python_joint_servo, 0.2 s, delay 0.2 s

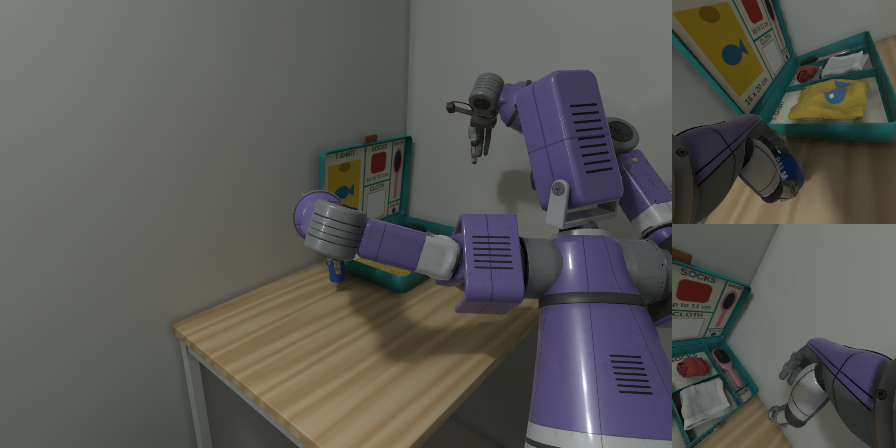R joints 170 -10 -81 59 79 -104 76, 528 134 362, 17 -3 -99, 96 -20 17, 41, tips 15 19 124, 21 75 126, 4 75 125, -13 76 122. L joints 86 124 -60 111 121 -41 -12, 373 509 77, 0 -10 -99, -100 -5 0, 40, tips 15 -21 124, 21 -74 125, 3 -77 125, -13 -70 122. Torso joints 247. Base. Camera -707 374 581, 94 12 -33, 12 -99 -2
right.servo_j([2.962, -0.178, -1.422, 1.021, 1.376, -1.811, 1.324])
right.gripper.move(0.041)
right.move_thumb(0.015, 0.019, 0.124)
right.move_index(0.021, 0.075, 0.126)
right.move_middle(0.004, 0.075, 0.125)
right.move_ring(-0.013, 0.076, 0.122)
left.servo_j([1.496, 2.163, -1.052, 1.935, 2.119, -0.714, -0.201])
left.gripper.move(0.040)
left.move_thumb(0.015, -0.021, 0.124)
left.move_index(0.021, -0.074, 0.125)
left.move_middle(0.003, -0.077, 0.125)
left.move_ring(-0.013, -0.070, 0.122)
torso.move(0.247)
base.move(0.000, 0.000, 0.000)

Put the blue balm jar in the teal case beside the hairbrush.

right.gripper.move(0.042)
right.move_ring(-0.013, 0.075, 0.121)
left.servo_j([1.488, 2.174, -0.964, 1.946, 2.131, -0.777, -0.171])
left.gripper.move(0.025)
left.move_thumb(0.016, -0.038, 0.121)
left.move_index(0.020, -0.064, 0.124)
left.move_middle(0.004, -0.069, 0.123)
left.move_ring(-0.013, -0.069, 0.122)
